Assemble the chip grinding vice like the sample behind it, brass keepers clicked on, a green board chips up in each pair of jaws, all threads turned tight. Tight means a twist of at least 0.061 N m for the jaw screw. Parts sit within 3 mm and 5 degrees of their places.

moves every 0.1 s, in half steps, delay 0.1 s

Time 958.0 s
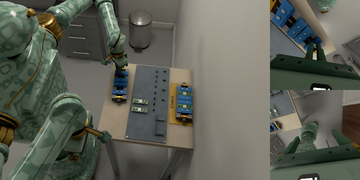C556 R461666312500600500487500401110e427624250 L480727434501600500427501569012e451654499

L500500500500388500500e505490497
L500500500500386500500
L500498500498390500500
L498500500498388500500
L498500500500388500500
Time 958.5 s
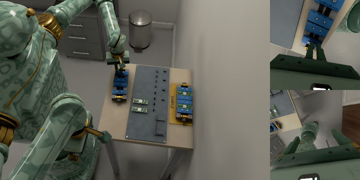C556 R461666312500600500487500401110e427624250 L480727434501600500405501470012e451653498

L500498500500388500500e505490497
L500498500498388500500
L500500500498388502500
L498500502500388502500
L498500500500390500500e502486500
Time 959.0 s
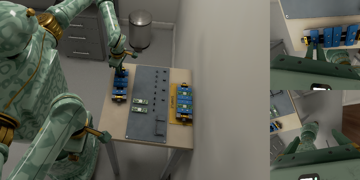C556 R461666312500600500487500401110e427624250 L480727434500600500481500402012e452651498

L500498500498388500500
L500498500498388500500
L500500500500388500500
L500500500500390502500
L500498500498394500500
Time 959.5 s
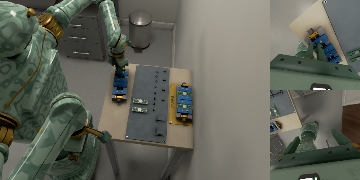C556 R461666312500600500487500401110e427624250 L480727434500600500577500436012e452649497

L498498500498436500500
L498500500500480500500
hold
L500500500500500500500
hold
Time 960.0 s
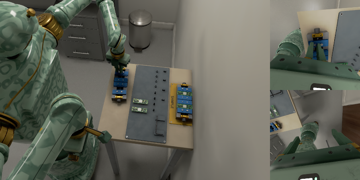C556 R461666312500600500487500401110e427624250 L480727434500600499592500460012e452649498

L500502500
L500504500
L500504500
L498504500500500498488
hold
L498500500500500500500
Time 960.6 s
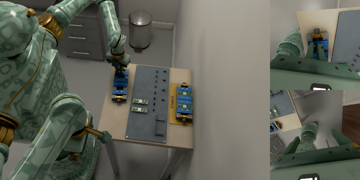C556 R461666312500600500487500401110e427624250 L480729434501600499592499460007e452649497

hold
L500498500500508500500e502490498
L500498500500544500500e503494496
L498498500502582500500
L498500500502602500500
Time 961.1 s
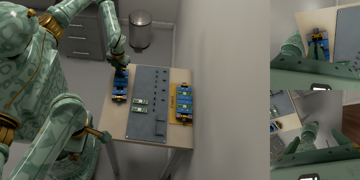C556 R461666312500600500487500401110e427624250 L480728434500600500580499440007e453649497

L498500500500612500500
L498498500500614500500
L498500500500618500500
L498500500502616500500
L498498500502614500500
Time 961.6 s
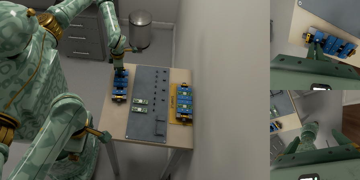C556 R461666312500600500487500401110e427624250 L480729434500600500486500401007e452651498

L498500500500616500500e497502504
L498500502500616500500
L498498502502618498500
L498500500502616500500
L498500500502616500500
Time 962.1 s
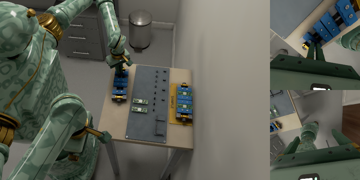C556 R461666312500600500487500401110e427624250 L480729434501600500405501469007e452653498

L498498500500616500500
L498498500500614500500e498502502
L498500500500616500500
L500498500500616498500
L500498500500616498500
